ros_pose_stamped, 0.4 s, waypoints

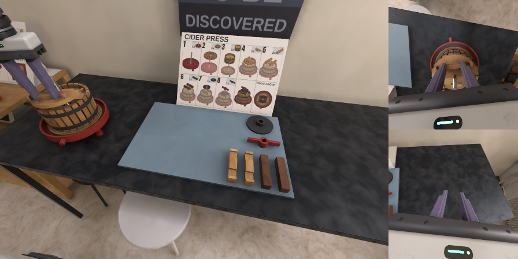R 458 -473 199, 63 -20 -75, -30 -95 0, 34. L 482 552 193, 0 0 -100, -31 95 0, 42. Base. Head 12 46. Camera 149 17 493, 68 14 -72, 21 -98 0
right_pose: {position: {x: 0.4584, y: -0.4728, z: 0.1987}, orientation: {x: 0.923, y: -0.143, z: 0.352, w: 0.056}}
right_gripper: {position: 0.0344}
left_pose: {position: {x: 0.4823, y: 0.5515, z: 0.1927}, orientation: {x: -0.157, y: 0.988, z: -0.002, w: 0.002}}
left_gripper: {position: 0.0418}
base: {forward: 0.0000, left: 0.0000, turn_left: 0.000}
head: {pan: 0.209, tilt: 0.802}

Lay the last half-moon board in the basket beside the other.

right_pose: {position: {x: 0.4584, y: -0.4729, z: 0.1987}, orientation: {x: 0.923, y: -0.143, z: 0.352, w: 0.056}}
left_pose: {position: {x: 0.4916, y: 0.5521, z: 0.1907}, orientation: {x: -0.153, y: 0.988, z: -0.001, w: -0.007}}
left_gripper: {position: 0.0320}
head: {pan: 0.207, tilt: 0.802}
